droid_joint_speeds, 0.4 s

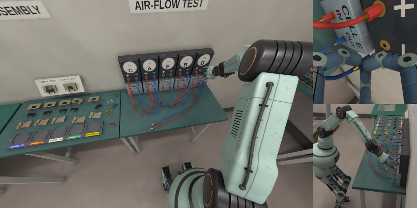R joints 29 36 87 70 18 -42, 641 -300 159, 68 -10 -73, 46 -72 53, 6, tips 0 -13 134, 4 3 128, -12 9 134. Torso joints 254. Base. Head -10 54. Camera 46 197 693, 58 -10 -81, -17 -98 0

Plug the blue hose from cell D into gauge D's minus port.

[-0.01, 0.10, -0.31, -0.92, 0.24, 0.90, 1.00, 0.000, 0.000, 0.000, 0.003, 0.001, 0.006, 0.000, 0.000, 0.000, 0.000, 0.000, 0.000, 0.000, 0.00, 0.00]
